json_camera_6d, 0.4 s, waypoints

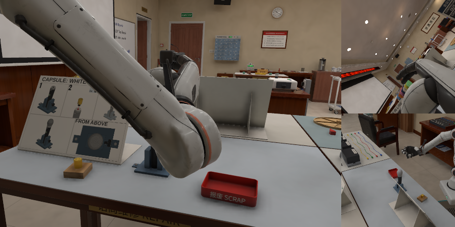R -59 -113 597, -69 -35 64, 72 -35 59, 111, tips 22 0 177, 33 133 178, 9 132 178, -14 57 94, -30 56 85. Camera 364, 3 -97 -23
{"arm": {"position": [-0.059, -0.113, 0.597], "rotation": [-0.015, -0.870, -0.492, 0.725, -0.349, 0.594], "gripper": 0.111, "thumb": [0.022, 0.000, 0.177], "index": [0.033, 0.133, 0.178], "middle": [0.009, 0.132, 0.178], "ring": [-0.014, 0.057, 0.094], "little": [-0.030, 0.056, 0.085]}}

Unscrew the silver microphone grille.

{"arm": {"position": [-0.109, -0.120, 0.629], "rotation": [0.266, -0.954, -0.141, 0.401, -0.023, 0.916], "gripper": 0.076, "thumb": [0.022, 0.018, 0.177], "index": [0.033, 0.113, 0.178], "middle": [0.009, 0.112, 0.178], "ring": [-0.014, 0.057, 0.093], "little": [-0.030, 0.056, 0.084]}}
